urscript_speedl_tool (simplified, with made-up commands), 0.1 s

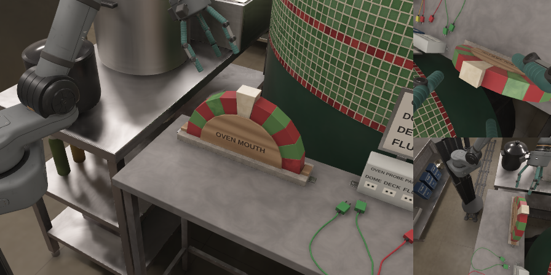R 47 479 976, 48 83 -27, -79 28 -55, 110. Base. Camera 819, 2 62 79, 100 -3 0

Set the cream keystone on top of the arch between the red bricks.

halt
